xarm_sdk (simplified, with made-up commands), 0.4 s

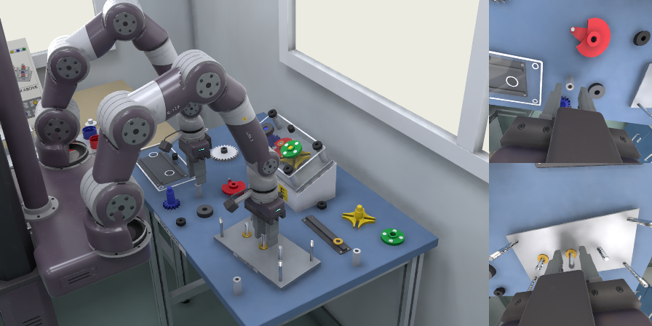R 409 -199 43, 2 0 -100, 15 -99 0, 34. L 373 95 72, 1 -1 -100, -1 -100 1, 34. Base. Camera -193 -1194 998, 41 74 -54, 86 -51 -4
right.set_servo_cartesian([409.4, -198.6, 42.6, 179.8, -1.0, 8.7])
right.set_gripper_position(311)
left.set_servo_cartesian([373.1, 94.5, 72.1, 179.6, -0.4, -0.4])
left.set_gripper_position(308)
base.move(0.0, 0.0, 0.0)

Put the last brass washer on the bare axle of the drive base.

right.set_servo_cartesian([477.2, -225.6, 44.1, 179.9, -1.8, 4.7])
right.set_gripper_position(331)
left.set_servo_cartesian([373.8, 94.6, 71.8, 179.6, -0.3, -0.4])
base.move(-0.1, 0.1, 0.0)
